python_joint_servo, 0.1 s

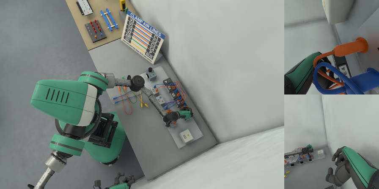R joints 78 109 -57 128 136 -40 13, 415 -258 322, 7 70 -71, 98 9 19, 13, tips 17 27 107, 17 67 108, 6 43 74, -10 41 66, -22 39 60. L joints 72 26 -76 65 -3 -72 22, 716 290 81, 20 86 -46, -98 20 -5, 0, tips 15 -35 106, 18 -56 109, 6 -45 63, -10 -43 56, -22 -42 51. Torso joints 230. Base. Camera 480 -200 1425, -9 35 -93, 96 26 0
right.servo_j([1.353, 1.904, -1.001, 2.226, 2.369, -0.695, 0.227])
right.gripper.move(0.013)
right.move_thumb(0.017, 0.027, 0.107)
right.move_index(0.017, 0.067, 0.108)
right.move_middle(0.006, 0.043, 0.074)
right.move_ring(-0.010, 0.041, 0.066)
right.move_little(-0.022, 0.039, 0.060)
left.servo_j([1.265, 0.456, -1.327, 1.126, -0.054, -1.263, 0.382])
left.gripper.move(0.000)
left.move_thumb(0.015, -0.035, 0.106)
left.move_index(0.018, -0.056, 0.109)
left.move_middle(0.006, -0.045, 0.063)
left.move_ring(-0.010, -0.043, 0.056)
left.move_little(-0.022, -0.042, 0.051)
torso.move(0.230)
base.move(0.000, 0.000, 0.000)

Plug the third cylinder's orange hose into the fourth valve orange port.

right.servo_j([1.353, 1.902, -1.001, 2.225, 2.369, -0.695, 0.228])
right.move_thumb(0.017, 0.026, 0.107)
right.move_index(0.017, 0.067, 0.107)
right.move_ring(-0.010, 0.040, 0.066)
left.servo_j([1.263, 0.456, -1.326, 1.127, -0.048, -1.265, 0.377])
left.move_thumb(0.019, -0.046, 0.101)
left.move_index(0.021, -0.046, 0.101)
left.move_middle(0.006, -0.044, 0.067)
left.move_ring(-0.010, -0.041, 0.059)
left.move_little(-0.022, -0.042, 0.053)
